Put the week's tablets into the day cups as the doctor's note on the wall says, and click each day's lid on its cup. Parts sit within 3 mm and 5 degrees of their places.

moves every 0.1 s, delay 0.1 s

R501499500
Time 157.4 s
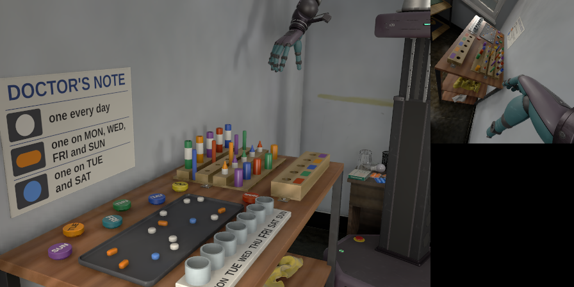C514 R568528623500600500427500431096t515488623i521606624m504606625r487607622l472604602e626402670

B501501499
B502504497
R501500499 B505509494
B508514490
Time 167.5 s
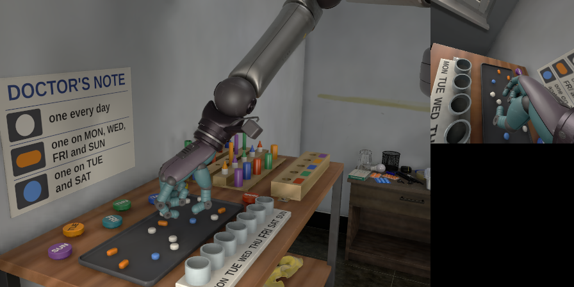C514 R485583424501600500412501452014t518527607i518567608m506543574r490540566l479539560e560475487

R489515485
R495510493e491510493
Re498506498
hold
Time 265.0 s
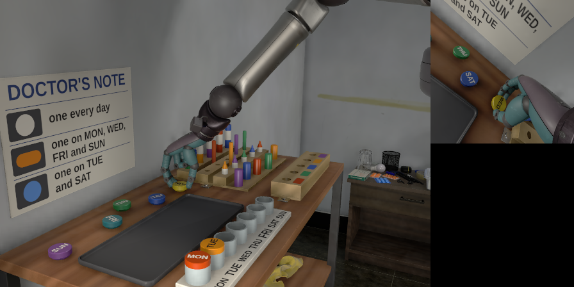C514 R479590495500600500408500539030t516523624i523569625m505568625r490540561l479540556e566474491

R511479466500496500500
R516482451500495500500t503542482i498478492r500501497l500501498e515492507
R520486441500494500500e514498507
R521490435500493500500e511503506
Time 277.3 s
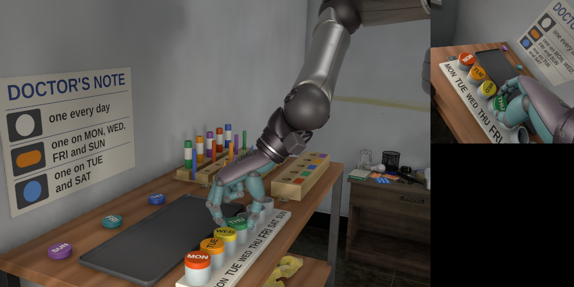C514 R509584423498600500400498510030t515522624i524567625m505567623r490543556l478542551e571490493

R502508500
R502502500
R501498500
R501496500
R501496500
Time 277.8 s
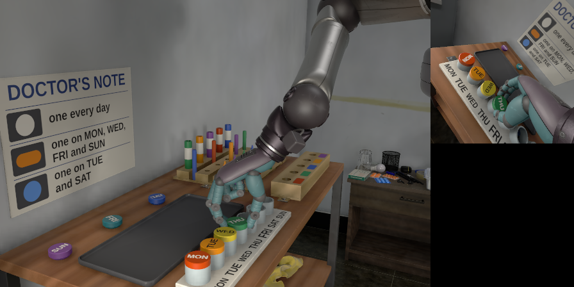C514 R509583423500600500401500510030t515522624i524567625m505567624r490543556l478542551e570488493

hold
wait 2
R501498500t502524493i498489497m500489496
R501500500t500499500i500499500m500499500
Rt500498500i500502500m500502500
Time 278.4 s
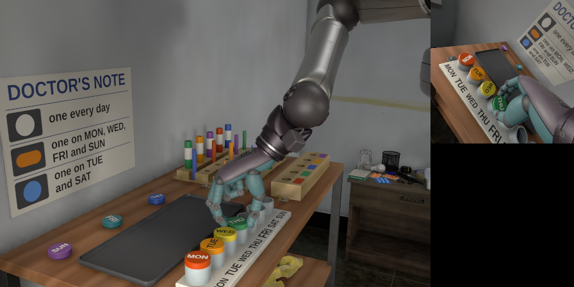C514 R509583423499600500401499510031t515522624i524568625m505568625r490543556l478542551e570488493

R501499500t500497500i500504500m500504500e501500501
R500493501t500491499i500510500m500510500r500499502l500499501e501495501
R495486502i500513500m501513500r500497503l501497503e501489502
R481480507500501500500t500495500i500507500m501507500r500499505l501498505e495479499
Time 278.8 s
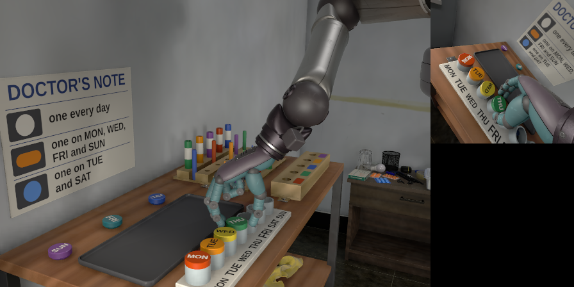C514 R509582424500600500401500510046t515515624i524576625m505576625r490542557l478541552e570488493

R465479511t500500501r500499503e489475496
R448485517500502500500r500500502l500500502
R438494520500502500500t500502500r500500502l500501503e477486487
R432501522500503500500r500500502l500500504e473494484
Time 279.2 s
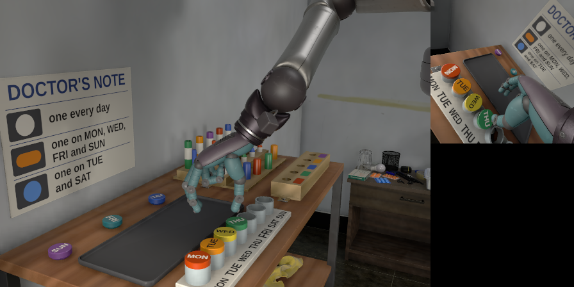C514 R497576428500600500401500511053t515513625i524580625m506580625r490541561l478539556e568481492

R429505523500503500500r500500502l500500502e471498481
R429507523r500500502l501500501e469502479
R429509524500503501500r500500502l501500501e467504475
R431511523r500500502e466507473
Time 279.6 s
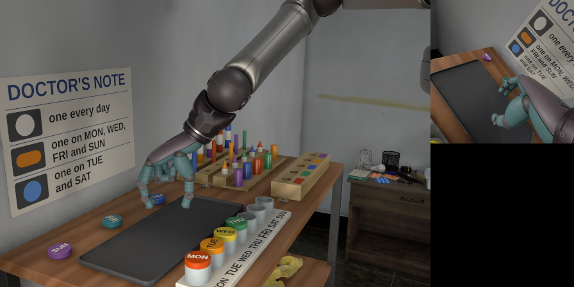C514 R472579436501600500401501515051t515514624i524580625m506580625r490541564l479539559e556479485

R434514522500503501500e466513470
R443519519r500499501e471520472
R455524515500502501500
R472525510
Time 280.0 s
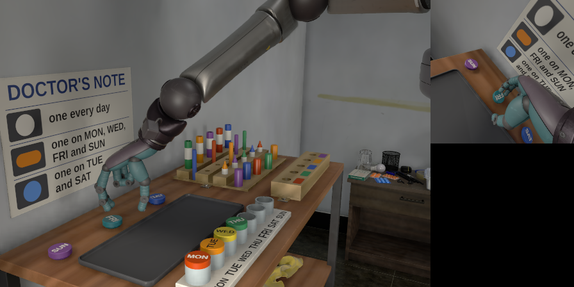C514 R452584443501600499401501517051t515514624i524580625m506580625r490540566l479539560e546484476

R486522506
R496515503
hold
hold
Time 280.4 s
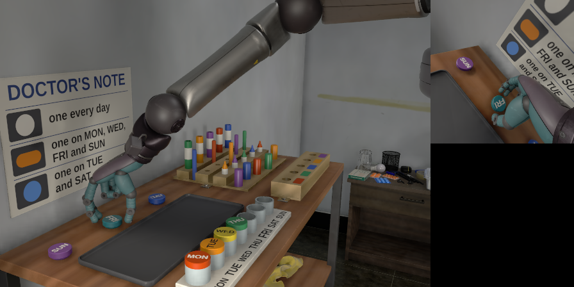C514 R448590444500600500402500518051t515514624i524580625m506580625r490540566l479539560e543488473

hold
hold
Rt500505500i500495500m500495500
hold
Ri500495500m500496500
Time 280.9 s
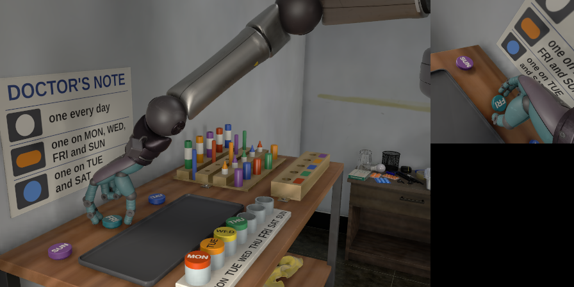C514 R448591444500600500402500518044t515517624i524577625m506576625r490540566l479539560e543489473

Rt500504500i500495500m500496500
Ri500495500m500496500
Rt500503500i500495500m500496500
Rt500504500i500495500m500496500
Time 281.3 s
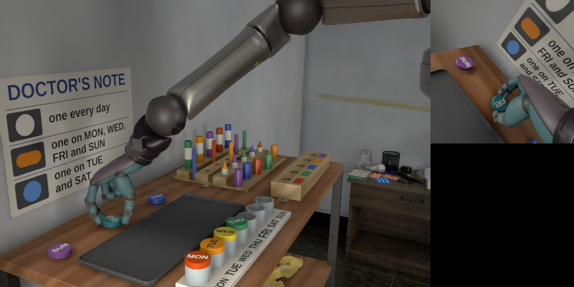C514 R448591444500600500402500518036t515521624i524571625m506572625r490540566l479539560e543489473

Rt500499500i500497500m501496500
Ri499500500m501496500
Rt501516497i499492498m500494498r500500499l500500499
Rt503534490i498484495m499488495r500500497l500500497
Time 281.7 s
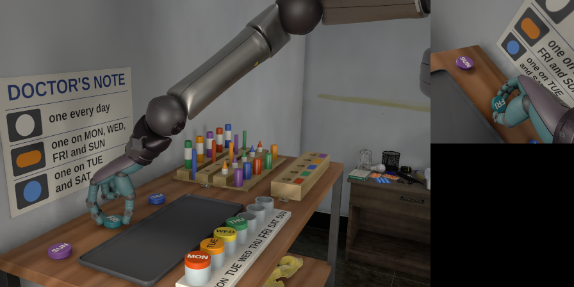C514 R448591444500600500402500518033t515520624i524569625m507568625r490540566l479539560e543489473

Rt503534489m499488495l501500497
R502496499i498483495m499486495r500500497
R505490499r500500497l501501497
R515483498
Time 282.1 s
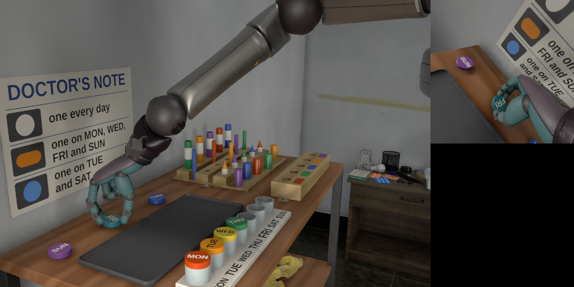C514 R448590444500600500402500518030t515523624i525568625m506569625r490540562l479539557e543489473

R530478496500501500500t504532489i497482495m500485494r500500497l500500498e516483519
R547479493t504533488r500501497l500500498e527482528
R561482492e535486533
R569487491t505538485i497479493m500482493r500501498l500501498e537491532
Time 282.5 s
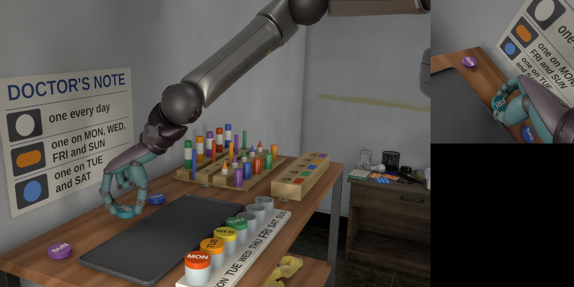C514 R461583442500600500402500519030t515523624i525569626m506569625r490541558l479540553e551483481

R572490490t506541482i496477491m499480491e538493531
R573491489t506543481i496476491r499501499e538495528
R574492489r499501499l500501499e539497526
R573492489e540500523
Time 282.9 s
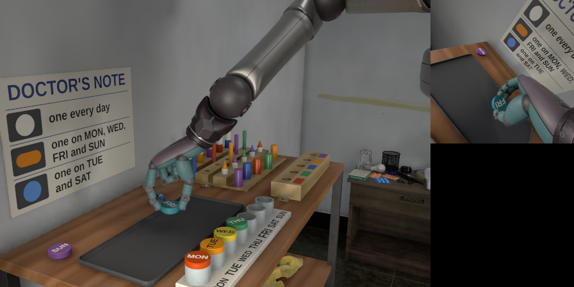C514 R484580439499600500402499519030t515524624i524568625m504568625r490541557l478541552e564481490

R573493490e541503521
R568494490500501499500r500502499e536503517
R560496491e532504514
R547499492
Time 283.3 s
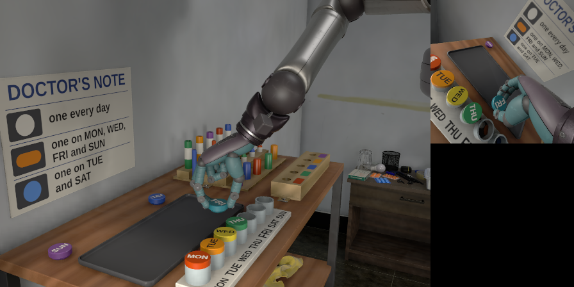C514 R504579436500600500402500519030t515524624i524568625m504568625r490543556l478542551e574482495

R534503495
R521504496
R511503498
hold
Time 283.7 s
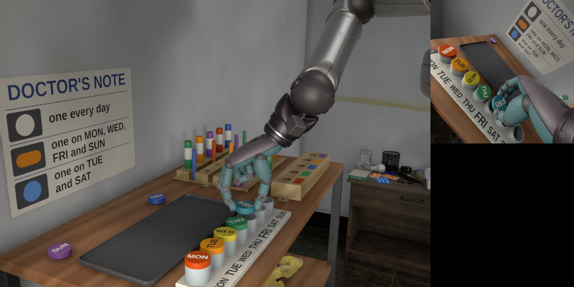C514 R514579434500600500402500520030t515524624i524568625m504568625r490543556l478542551e581484498

hold
hold
R500502499
R500505499
R500507499
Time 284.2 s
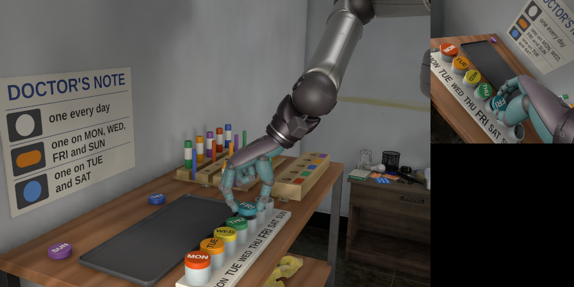C514 R515580434500600500402500520030t515524624i524568625m504568625r490543556l478542551e581484498

R500508499
R501510499
R501513499e502514500
R501515500
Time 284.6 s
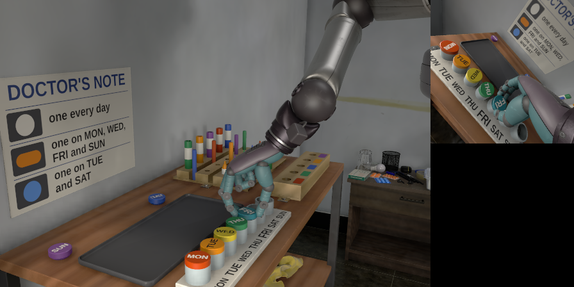C514 R515582434500600500402500519030t515523624i524568625m504568624r490543556l478542551e580486498

R501519500500500500500
R501519500
hold
hold
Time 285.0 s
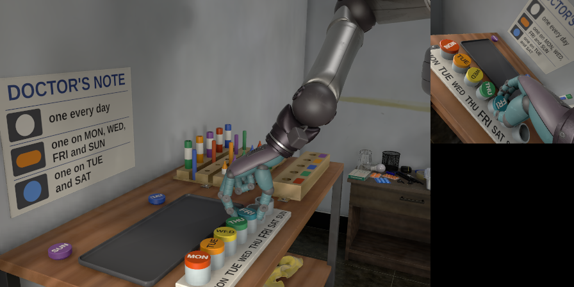C514 R514584434499600500402499519029t515522624i524566624m504567623r490543556l478542551e581488497

Rt505544481i497479493m501482494
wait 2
R502508500
R502502500
R501498500
R501496500
